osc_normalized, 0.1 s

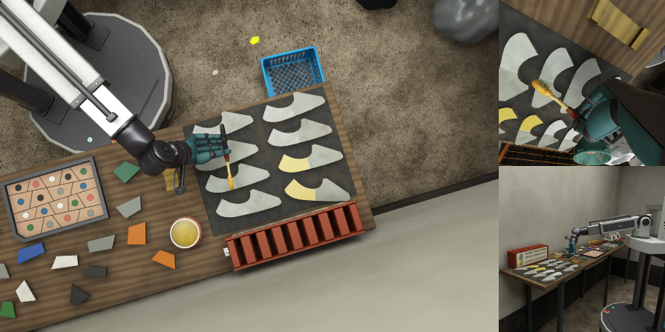R 678 -75 895, 77 55 -33, -40 0 -92, 5, tips 15 36 122, 21 58 122, 4 55 123, -13 54 119, -27 53 107. Base. Camera 810 -178 2144, -4 8 -100, 90 44 0

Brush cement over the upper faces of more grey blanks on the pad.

[0.043, 0.129, -0.005, -0.004, 0.000, 0.013, 1.00, 0.000, 0.000, 0.000, 0.000, 0.000, 0.000, 0.000, 0.000, 0.000, 0.000, 0.000, 0.000, 0.000, 0.000, 0.000, 0.000, 0.000, 0.000]
